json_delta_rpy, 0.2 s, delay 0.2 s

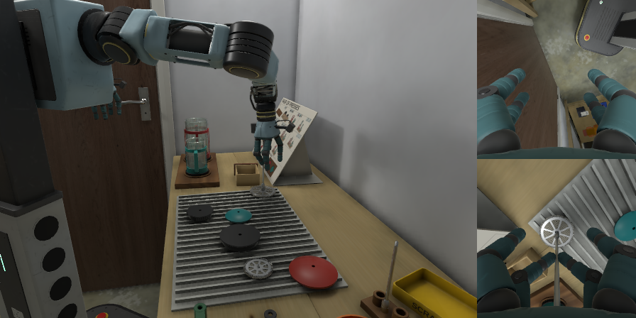R 400 -458 887, -1 -8 -100, -99 11 0, 78, tips 19 -47 131, 19 47 131, -19 9 129, -19 -8 129. L 383 203 999, 0 0 -100, -97 -26 0, 80, tips 19 48 131, 19 -48 131, -19 -48 131, -19 48 131. Base. Camera -470 -758 1201, 86 40 -32, 42 -91 -1

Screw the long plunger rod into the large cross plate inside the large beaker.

{"right": {"position": {"x": -4.0, "y": 4.3, "z": -0.1}, "rotation": {"roll": -0.2, "pitch": 0.5, "yaw": -18.7}}, "left": {"grip": 0.72}}
